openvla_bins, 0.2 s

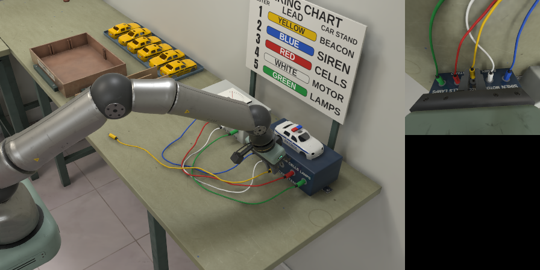R 201 94 1282, 30 59 75, -60 -49 63, 12. Camera 919, 0 -78 -62

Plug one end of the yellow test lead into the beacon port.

131 126 130 128 128 128 0
